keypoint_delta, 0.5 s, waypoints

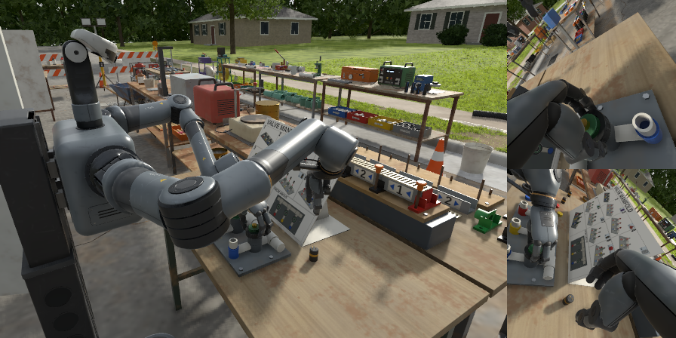R 163 416 744, 0 100 0, 1 0 100, 46, tips 17 16 124, 26 78 125, 6 78 125, -13 40 67. L -3 578 862, 0 100 0, -82 -1 58, 51, tips 16 -15 124, 27 -81 125, 6 -83 124, -13 -41 60. Base. Camera 665, 0 39 92, 100 0 0

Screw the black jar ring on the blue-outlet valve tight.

R500501499500499496500499505t500500500i500500500m500500500r500500500 L500501501535500510464500490t503474495i499514498m500514497r500499498
